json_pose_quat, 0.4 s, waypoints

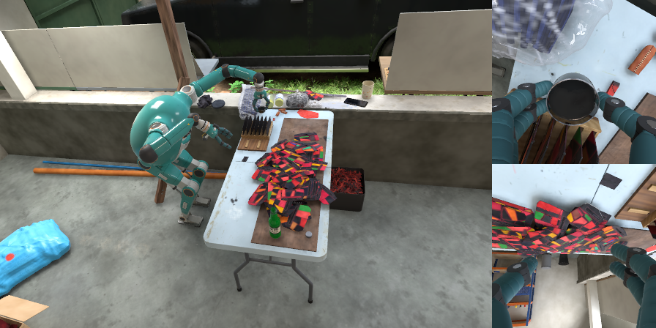R 526 -226 231, 68 19 -71, -27 96 0, 85, tips 0 -52 146, 12 50 147, -12 50 147. L 589 334 95, 1 0 -100, 93 36 1, 48, tips 0 32 145, 12 -32 147, -12 -33 147. Base. Camera 1077 -1576 1312, -25 71 -66, 97 23 -11
{"right": {"position": [0.526, -0.226, 0.231], "rotation": [0.375, -0.124, 0.917, 0.051], "gripper": 0.085, "thumb": [0.000, -0.052, 0.146], "index": [0.012, 0.050, 0.147], "middle": [-0.012, 0.050, 0.147]}, "left": {"position": [0.589, 0.334, 0.095], "rotation": [0.003, 0.566, 0.824, 0.003], "gripper": 0.048, "thumb": [0.000, 0.032, 0.145], "index": [0.012, -0.032, 0.147], "middle": [-0.012, -0.033, 0.147]}, "base": [0.000, 0.000, 0.000]}

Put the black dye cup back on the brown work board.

{"right": {"gripper": 0.086, "index": [0.012, 0.051, 0.147], "middle": [-0.012, 0.051, 0.147]}, "left": {"position": [0.607, 0.431, 0.173], "rotation": [0.002, 0.484, 0.875, 0.000], "gripper": 0.033, "thumb": [0.000, 0.024, 0.144], "index": [0.012, -0.026, 0.146], "middle": [-0.012, -0.025, 0.146]}}
